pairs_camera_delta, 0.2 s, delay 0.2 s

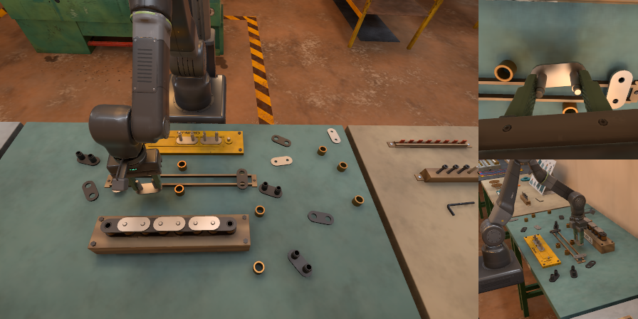R -250 67 639, -5 60 80, -99 9 -12, 50. Base. Camera 626, 5 -60 -80

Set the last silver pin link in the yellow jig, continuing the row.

position x=+0 y=-84 z=+20 rotation rx=-0.1 ry=+1.6 rz=+2.1 grip=-10 | base forward=+0 left=+0 turn_left=+0.0
